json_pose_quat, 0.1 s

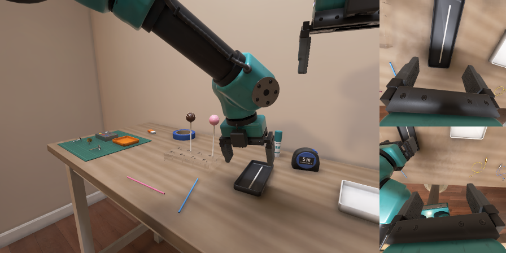R 616 -269 298, 0 0 -100, 0 -100 0, 94. L 720 -126 90, 27 -16 -95, -10 -99 14, 94. Camera 250 -199 280, 87 44 -24, 45 -89 -1
{"right": {"position": [0.616, -0.269, 0.298], "rotation": [0.000, -1.000, 0.000, -0.001], "gripper": 0.094}, "left": {"position": [0.720, -0.126, 0.090], "rotation": [0.077, 0.987, -0.038, 0.138], "gripper": 0.094}}

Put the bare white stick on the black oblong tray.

{"done": true}
